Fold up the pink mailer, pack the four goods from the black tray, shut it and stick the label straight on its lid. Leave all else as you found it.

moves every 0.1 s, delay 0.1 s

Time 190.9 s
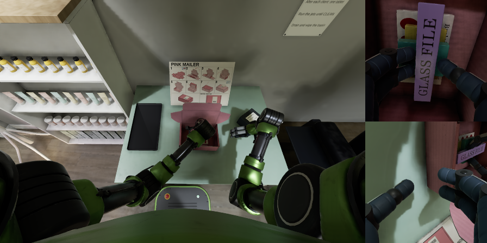C560 R574689335437577506423437497028t500477645i512522646m488522646e559655256 L523702340500600500500500600026t500522644i512479646m488479646e462652262 E500560

L499472499t500500501m500498500
L500471500t500502501i500499500
L499479499t500503501i500498500m500499500
Lt500503501
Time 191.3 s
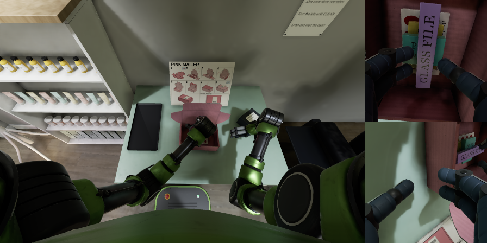C560 R574689335437577506423437497028t500477645i512522646m488522646e559655256 L524694340500600500500500600028t500523645i512477646m488477646e462652263 E500560

L499495499m500499501
hold
hold
L499499499
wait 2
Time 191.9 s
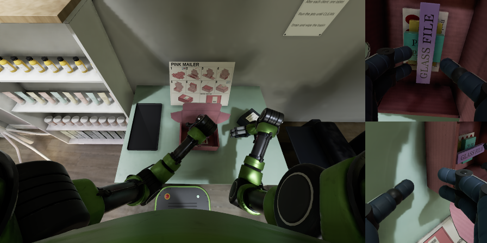C560 R574689335437577506423437497028t500477645i512522646m488522646e559655255 L523692340500600500500500600032t500525645i512476646m488476647e462652263 E500560

hold
L498499499
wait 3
L499499499
R499495499e500496500 L499495499e501495501
R499488499e500489500 L499488499e501489501
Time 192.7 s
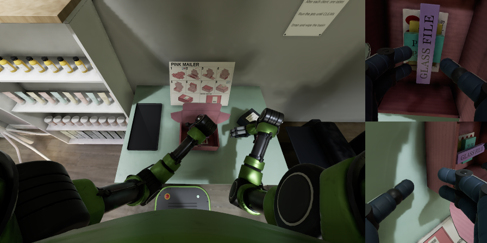C560 R574689335437577506423437497028t500477645i512522646m488522646e559655255 L523692340500600500500500600032t500525645i512476646m488476647e462652263 E500560

R499479499e500481500 L499479500e501480501
R499471499e500475501 L499471499e501475501
R499466499e501472502 L499466499e502472502
R499467499e501472502 L499467499e501471501
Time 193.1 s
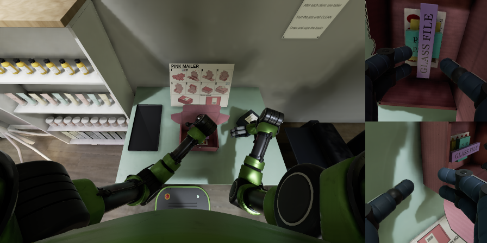C560 R574688335437577506423437497028t500477645i512522646m488522646e559654256 L523691340500600500500500600032t500525645i512476646m488476647e462651263 E500560

R499469499e500472501 L499469499e501471501
R499470499e500472501 L499470499e501471501
R499471499e500472500 L499471499e501471501
R499471499e500472500 L499472499e501471501
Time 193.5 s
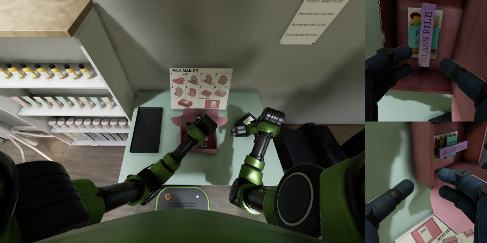C560 R574687335437577506423437497028t500477645i512522646m488522646e559654256 L523690340500600500500500600032t500525645i512476646m488476647e463651263 E500560

R499472499e500472500 L499472499e501471501
R499472499e500472500 L499472499e501471501
R499474499e500472500 L499474499e500471500
R499480499e500475499 L499481499e500475500
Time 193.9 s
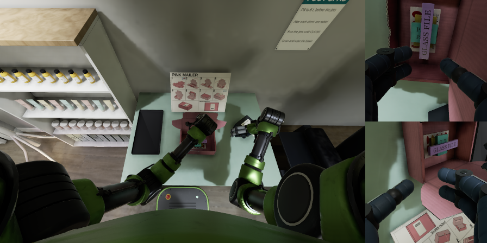C560 R574687335437577506423437497028t500477645i512522646m488522646e559654256 L523690340500600500500500600032t500525645i512476646m488476647e463651263 E500560

L499489499
hold
R499498499
hold
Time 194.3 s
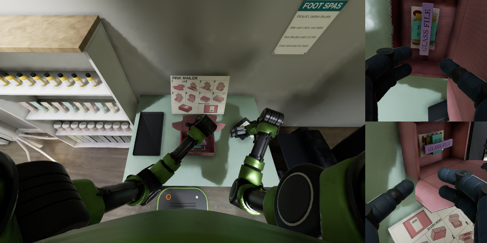C560 R574689335436577506423437497028t500477645i512522646m488522646e559655255 L523692340500600500500500600032t500525645i512476646m488476647e462652263 E500560

hold
R492508499500501495500 L485500496496492497500t500499500m500502500
R484519500499501491500 L470502493492484493500t500495499i500503500m500505499
R474531500498501485500 L452505494489476490500t500498500i500502501m500502500
R467539500497501482500 L441507497487472488500t500495499i500504500m500505499
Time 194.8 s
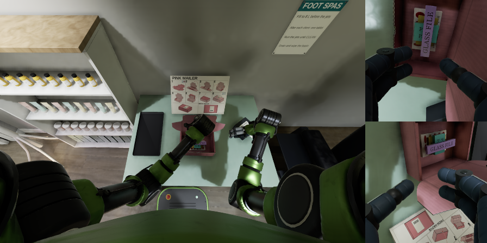C560 R572691335439579506420439498028t500477645i512522646m488522646e557655254 L520692339503600497494503600030t500524645i512476646m488477647e460653262 E500560

R462545500497501480500 L433510503486470487500t500501500i500501500m500499500
R461547500497501479500 L430512509485470487500
R463546500497501479500 L430515515485470487500
R466542500498500481500 L432516520485470488500
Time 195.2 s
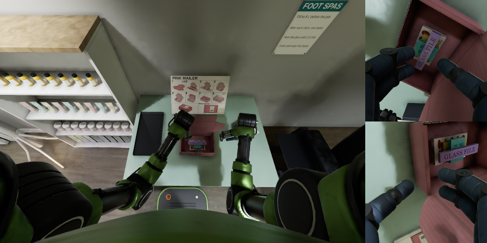C560 R562705336457590503410457501028t500477645i512522646m488522646e555656249 L501695340519597486465521592026t500522645i512479646m488479646e453654259 E500560

R473537500498500483500 L436517525484469488500
R481533500499500486500 L441518529484469488500
R489532500499500491500 L449518533484470489500
R494533500 L458519537484470489500
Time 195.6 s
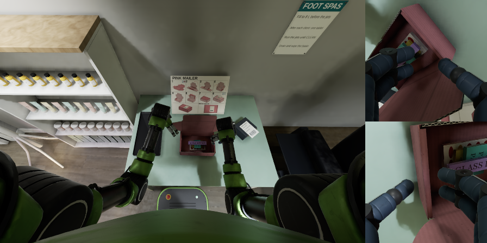C560 R553719336477597501403477502028t500477645i512522646m488522646e554656250 L479701348541589478440544567027t500523645i512478646m488478647e448653266 E500560

R498534499 L470520541484471490500
R500532499 L480520543484472491500
R500523498 L491518542486475492500
R500513499 L499515538489479494500
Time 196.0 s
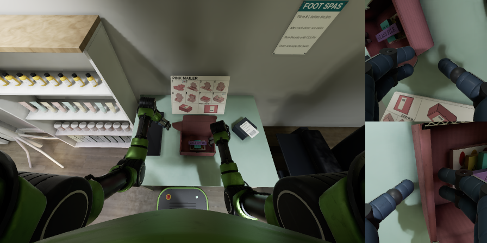C560 R552730336479598500402479502028t500477645i512522646m488522646e554656251 L470708361558579479430561536027t500523645i512478646m488478647e445648282 E500560

L502510526493485496500
hold
hold
hold
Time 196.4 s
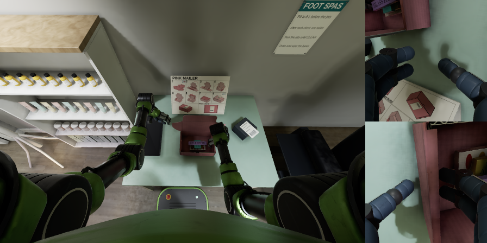C560 R552732335479598500402479502028t500477645i512522646m488522646e553656251 L471711369565574482428567520027t500523645i512478646m488478647e445644290 E500560

hold
hold
hold
hold
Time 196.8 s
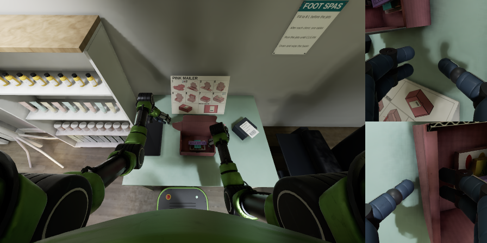C560 R552732336479598500402479502028t500477645i512522646m488522646e553656251 L471711370565574483428567519027t500523645i512478646m488478647e445644290 E500560

L501499499
L501500499
hold
L501500499
hold
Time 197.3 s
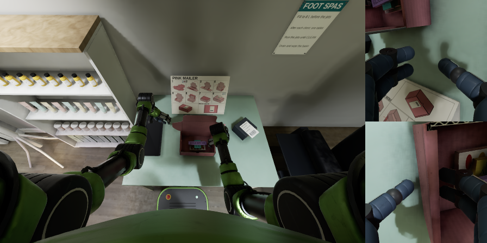C560 R552732336479598500402479502028t500477645i512522646m488522646e553656251 L471712370565574483428567519027t500523645i512478646m488478647e445644290 E500560

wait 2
Rt500503500i500496500m500497500
Rt500504500i500495500m500496500
Rt500504500
Rt500504500i500495500m500496500
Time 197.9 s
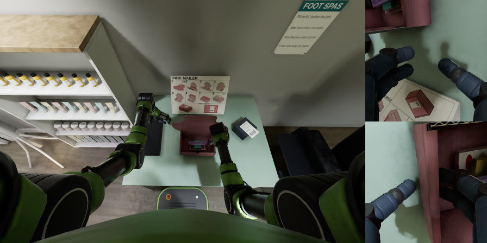C560 R552732336479598500402479502021t500480645i512518646m488519646e553656251 L471712370565574483428567519027t500523645i512478646m488478647e445644290 E500560

Rt500504500i500495500m500496500
Rt500504500i500495500
Rt500504500i500495500m500496500
Rt500504500i500495500m500496500
